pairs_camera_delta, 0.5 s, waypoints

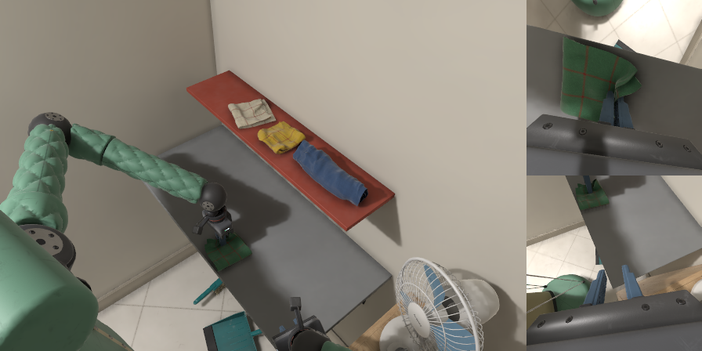R 67 377 1009, -15 12 98, 90 -40 18, 29. L -141 222 1377, 7 76 65, -62 -48 62, 4. Base. Camera 1164, 0 -69 -72

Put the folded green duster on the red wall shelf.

R: position x=+0 y=+0 z=+0 | L: position x=+6 y=-15 z=-26 rotation rx=+2.3 ry=-0.8 rz=+1.1 grip=-4 | base forward=+0 left=+0 turn_left=+0.0
